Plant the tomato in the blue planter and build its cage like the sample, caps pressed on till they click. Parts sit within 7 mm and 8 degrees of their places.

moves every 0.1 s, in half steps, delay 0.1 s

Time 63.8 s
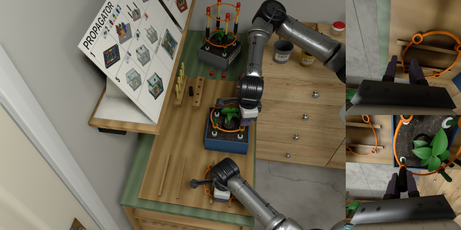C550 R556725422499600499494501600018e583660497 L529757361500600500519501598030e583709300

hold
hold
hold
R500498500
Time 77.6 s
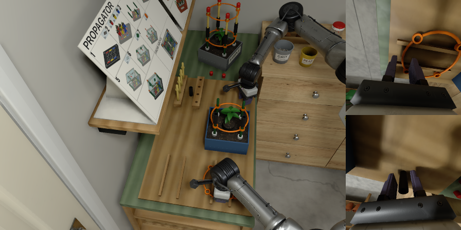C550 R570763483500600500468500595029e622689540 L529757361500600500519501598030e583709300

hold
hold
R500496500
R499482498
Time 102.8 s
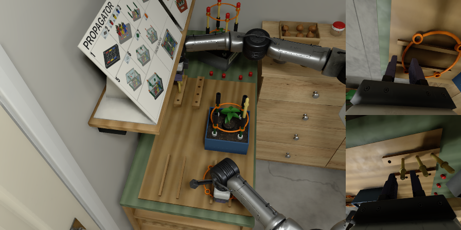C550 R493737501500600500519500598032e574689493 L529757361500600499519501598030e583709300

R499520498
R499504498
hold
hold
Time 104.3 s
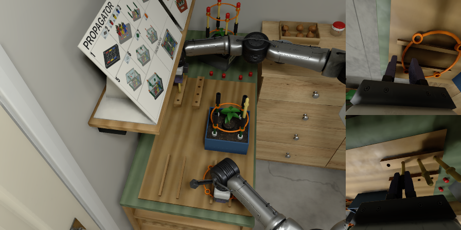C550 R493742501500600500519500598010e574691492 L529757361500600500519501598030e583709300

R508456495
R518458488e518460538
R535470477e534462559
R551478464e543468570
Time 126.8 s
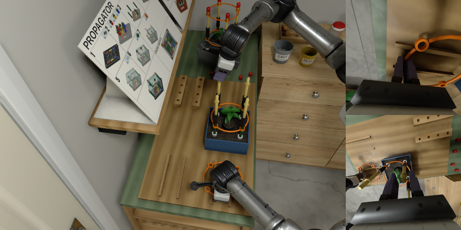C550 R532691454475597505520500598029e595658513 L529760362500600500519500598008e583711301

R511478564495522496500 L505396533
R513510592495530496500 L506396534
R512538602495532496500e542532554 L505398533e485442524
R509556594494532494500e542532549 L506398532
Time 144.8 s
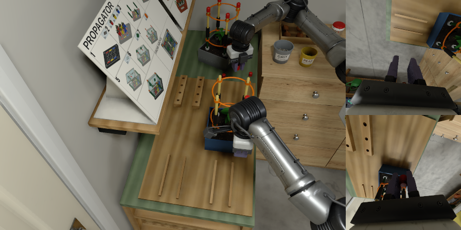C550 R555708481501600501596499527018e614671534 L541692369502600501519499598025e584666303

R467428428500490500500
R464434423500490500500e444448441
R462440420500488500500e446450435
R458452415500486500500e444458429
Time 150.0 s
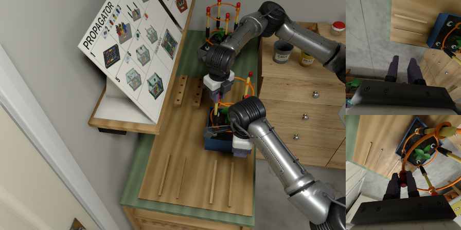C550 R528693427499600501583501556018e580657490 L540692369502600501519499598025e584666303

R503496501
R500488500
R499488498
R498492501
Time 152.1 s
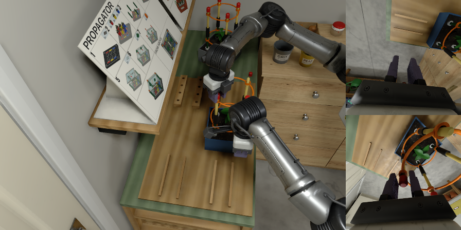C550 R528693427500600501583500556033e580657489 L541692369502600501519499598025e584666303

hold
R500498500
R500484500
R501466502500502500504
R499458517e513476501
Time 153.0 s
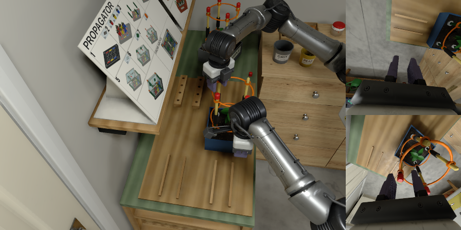C550 R528683435499600503585500553038e584653493 L541692369502600501519499598025e584666303

R508522607504508499500
R510536603504508499500e539522570
R514544598504508502500e542524568
R517550594504508502500e544530567
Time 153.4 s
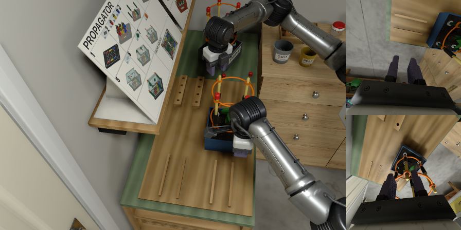C550 R530688458499600505588499548038e591657508 L541692369502600501519499598025e584666303

R517556592503508501500
R518564589504508499500
R519568583506508501500
R521570582506510501500
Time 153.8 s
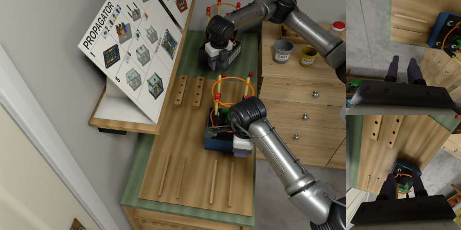C550 R534700479498600508590498543038e600665522 L541692369502600501519499598025e584666303

R521572579506512501500
R522576577506512501500e542536539
R522576574507512503500e542532535
R524576573507514503500e544536534
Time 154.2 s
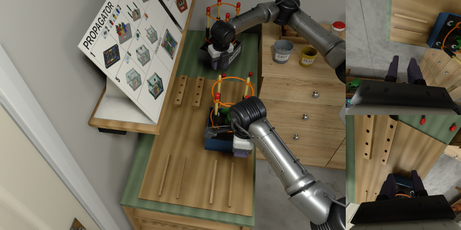C550 R538716496498599512594498535038e610674532 L541692369502600501519499598025e584666303

R524578573507516503500e544536531
R524580573507516503500e538534525
R523580571507516503500e536532522
R523580571509518503500
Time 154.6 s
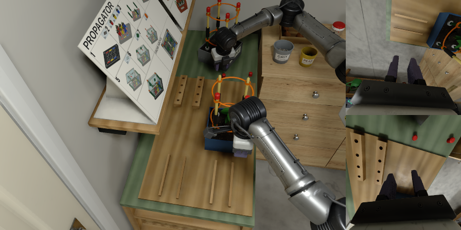C550 R543733512497598517597498524038e619682538 L541692369502600501519499598025e584666303

R522580569509518503500
R523580568507516503500
R521576565507514503500
R516560549506510501500
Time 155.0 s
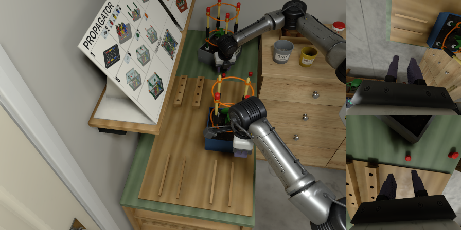C550 R548750527498597523599499511038e625688542 L541692369502600501519499598025e584666303

R511540531
R504520514501502502500
hold
hold
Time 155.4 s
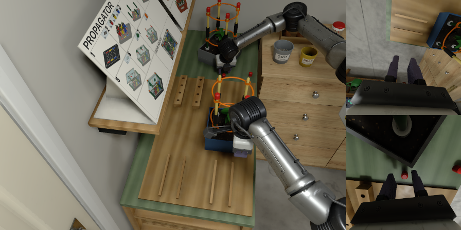C550 R551760535498597526600500506038e627691543 L541692369502600501519499598025e584666303

hold
hold
R502516499
R502532499499498498500
R502538499
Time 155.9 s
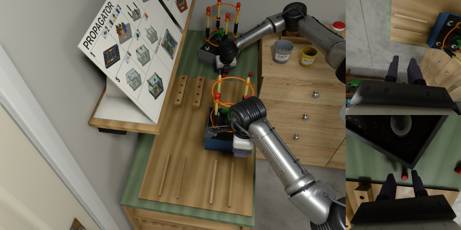C550 R551762535498597526600500506038e627691542 L541692369502600501519499598025e584666303

R500534500
R500522500
hold
hold
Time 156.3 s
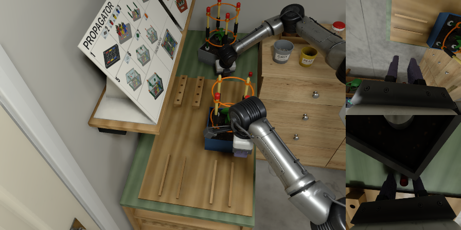C550 R551768535499597526600499507038e625693542 L541692369502600501519499598025e584666303

R500500500500500500462
Re499492498 Le500502500
hold
R500498500
hold
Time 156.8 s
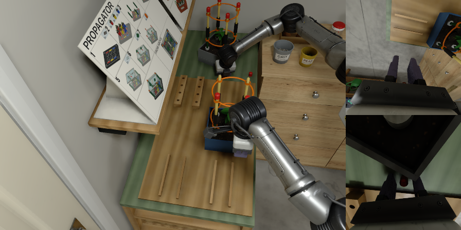C550 R551768535499597526600500507036e625692542 L541692369502600501519499598025e584666303

hold
hold
hold
R500498500
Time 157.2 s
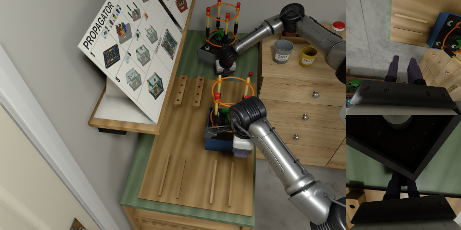C550 R551768535499597526600499507018e625692542 L541692369502600501519499598025e584666303

R499486496
R500470488500496500500
R502448470500490500500
R503432453500486500500
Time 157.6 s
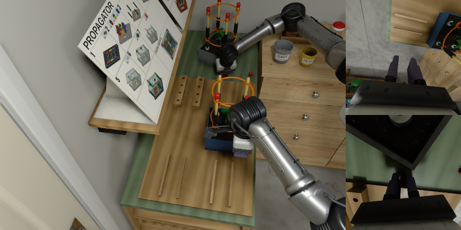C550 R551764533498597526600499509018e626691542 L541692369502600501519499598025e584666303

R503422438500484500500
R503418431500482500500
R503420428500480500500
R503420428499478498500e489476495
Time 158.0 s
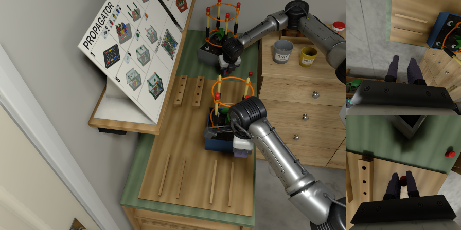C550 R552747519494597525598500522018e628689543 L541692369502600501519499598025e584666303

R503420428499478498500e482470490
R503422428500478500500e477466487
R503424428500476500500e477470487
R505424427499476498500e472468483
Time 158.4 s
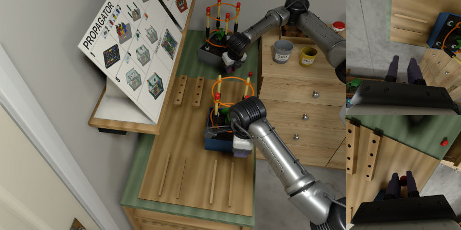C550 R553729504490597524592500538018e624683541 L541692369502600501519499598025e584666303

R504422426499476498500
R502422427500474500500
R504424426500474500500
R506426425500474500500
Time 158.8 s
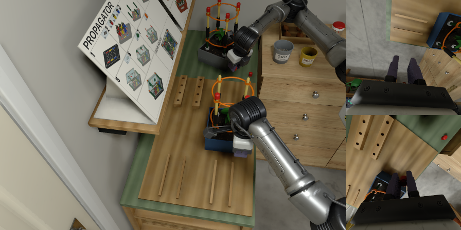C550 R554712488486597522583500555018e618675537 L541692369502600501519499598025e584666303

R504426426500476500500
R503426424500480500500e466448463
R506426422500486500500e466442455
R508432418500490500500e465444451
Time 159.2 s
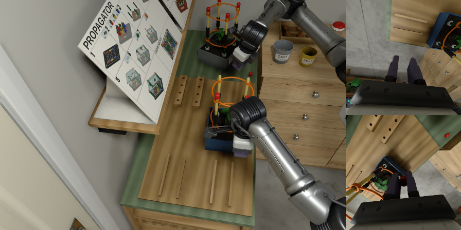C550 R555696471482596519573500568018e610665529 L541692369502600501519499598025e584666303

R511444414499490498500e463450448
R513456415499490498500e465456447
R512472430500490500500e474466457
R510488453500492500500
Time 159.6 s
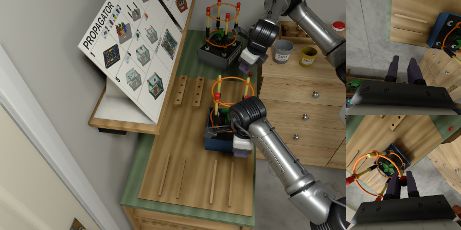C550 R557684453481597518568499574018e603654518 L541692369502600500519499598025e584666303

R506498477
hold
hold
hold
R497510499
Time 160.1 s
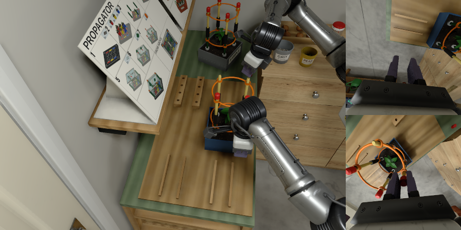C550 R558684448481597517566499575018e600651514 L541692369502600501519499598025e584666303

R497520499499500503500
R499524498
R500524500
R501526502
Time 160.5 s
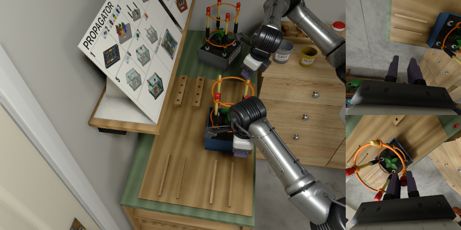C550 R558688448480596517566500575018e600653515 L541692369502600501519499598025e584666303

R501528502
R500528500
R499528503
R501528502
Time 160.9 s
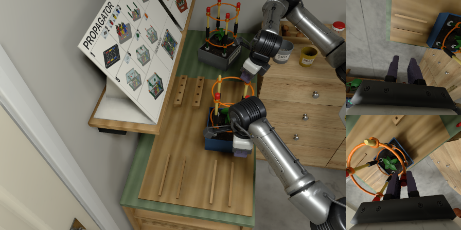C550 R558691448479596517566501575018e599655515 L541691369502600501519499598025e584666303

R503524501
R504516499
R504506499
R502496499
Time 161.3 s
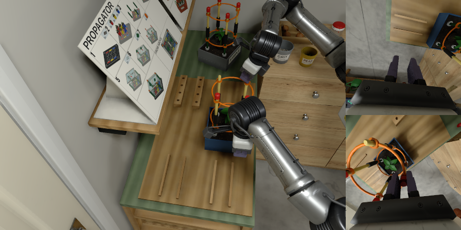C550 R558692449479596517566501575018e599655516 L540692369502600501519499598025e584666303

R501488497
R499488498
hold
hold
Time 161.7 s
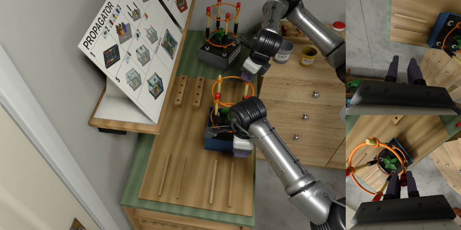C550 R558690448480596517566500575018e599654515 L541692369502600501519499598025e584666303

hold
R500504500
R500510500500500500516
hold
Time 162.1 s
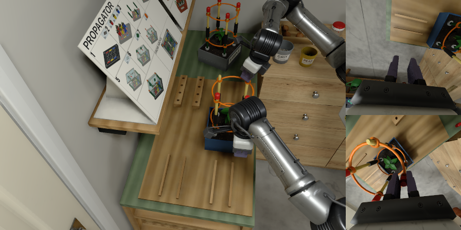C550 R558690448480596517566500575018e599654515 L541692369502600501519499598025e584666303

R500504500
hold
hold
hold
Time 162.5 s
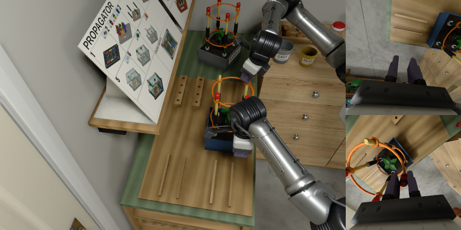C550 R558691448480596517566500575025e599655515 L541692369502600501519499598025e584666303

R500498500
R500484500
R502468503499500498504
R510460515498496494500
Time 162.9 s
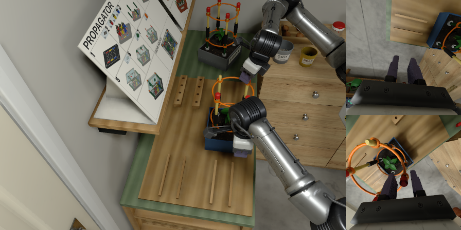C550 R558690448480596517566500575034e599655515 L541692369502600501519499598025e584666303

R518464534495492489500e528496525
R530488560491488482500e543518548
R538514580490486478500
R536540584490486478500
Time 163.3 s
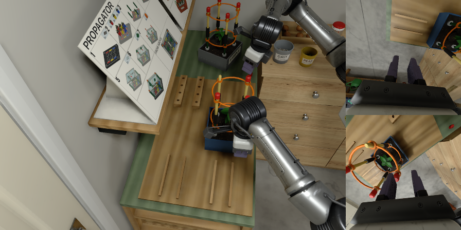C550 R562683456487598512561498579038e605655521 L541692369502600501519499598025e584666303

R531556580491486482500
R527568573492488484500
R524572570493490483500
R523574568493490483500
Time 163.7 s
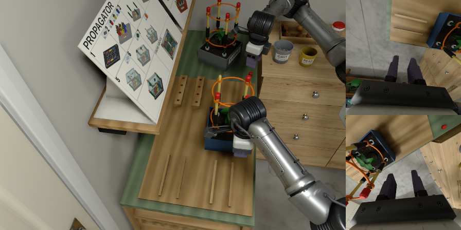C550 R569695473500600504553496585038e616669534 L541692369502600501519499598025e584666303

R521574568492490484500
R521576568493488486500
R521576568495488484500
R522574569493488483500
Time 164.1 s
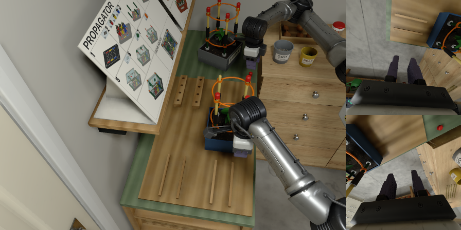C550 R574711488512599499545495589038e628681542 L541692369502600501519499598025e584666303

R523572568491490482500
R523572568492490484500
R522572569492488484500
R523572571493486483500
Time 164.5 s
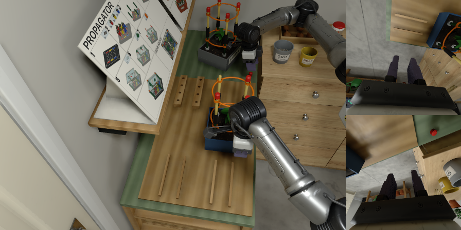C550 R579727503525597495536496593038e638689546 L541692369502600501519499598025e584666303

R523570571493488483500
R524570570493488483500
R524570570492488484500
R523570568493490486500
